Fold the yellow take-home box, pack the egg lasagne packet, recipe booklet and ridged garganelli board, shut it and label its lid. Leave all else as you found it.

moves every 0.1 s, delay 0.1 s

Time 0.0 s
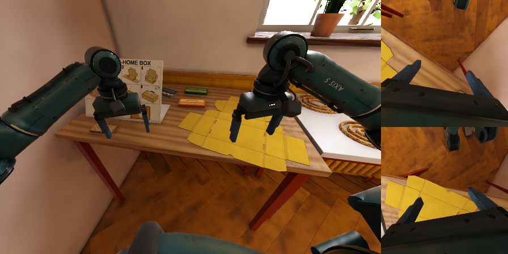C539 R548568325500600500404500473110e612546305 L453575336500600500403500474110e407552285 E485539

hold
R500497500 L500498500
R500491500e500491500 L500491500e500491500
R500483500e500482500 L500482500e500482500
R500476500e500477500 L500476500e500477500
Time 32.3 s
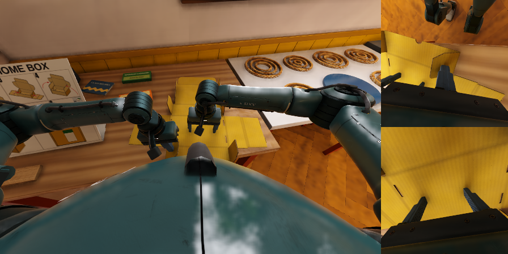C554 R516622333500600509400500503090e587558306 L485611307521598500402521502000e399561296 E503555

L467470501500500511500
L480479501
hold
hold
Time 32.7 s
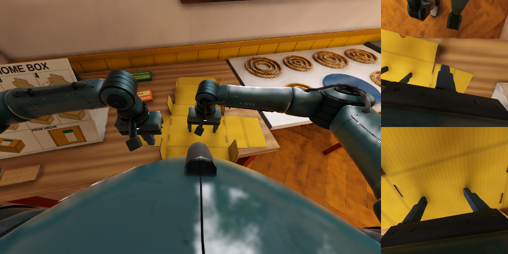C554 R516622333500600509400500503090e587558306 L472600307507600501400506501000e394553295 E503555

hold
hold
hold
L501501503
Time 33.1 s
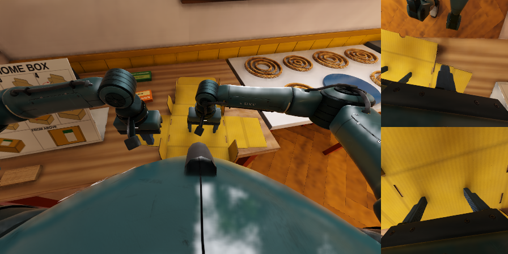C554 R516622333500600509400500503090e587558306 L471600307506600501400506501000e394553295 E503555

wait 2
L500501501
hold
L499501500499502501500
R503513501 L497500493497514501500
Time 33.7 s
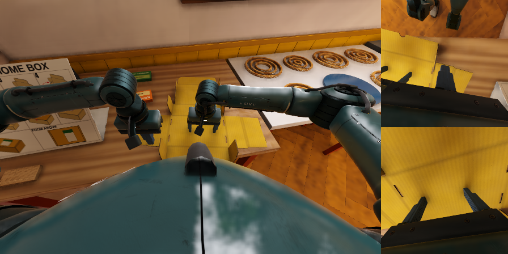C554 R516622333500600509400500502090e587558306 L471600307506600501400506501000e394553295 E503555

R503515501 L495500485494526500530e497495498
R503516501 L500500480493532499500e499496501
L507500479494533498500
L512501478495533498500
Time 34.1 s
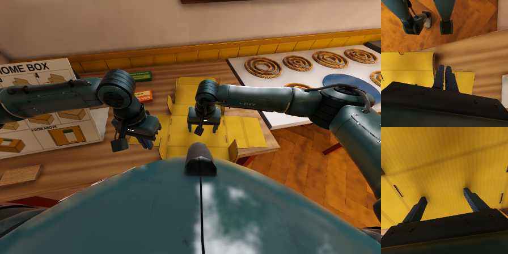C554 R516622333500600509400500502090e587558306 L470600302505600493405507532010e394551295 E503555

L513501477495533497500
L513502478497533497500
L513504480499533496500
L510512486500533496500
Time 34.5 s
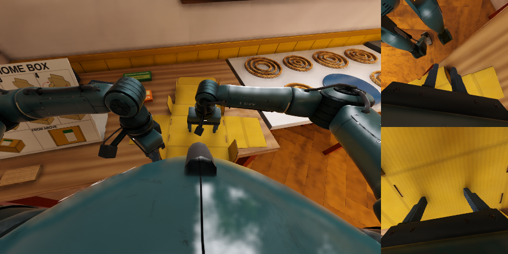C554 R516622333500600509400500502090e587558306 L476600292503599485432513572030e399554299 E503555

L506519493501533496500
L502522499503533496500
L501521502505531497500
L500520503506524498500
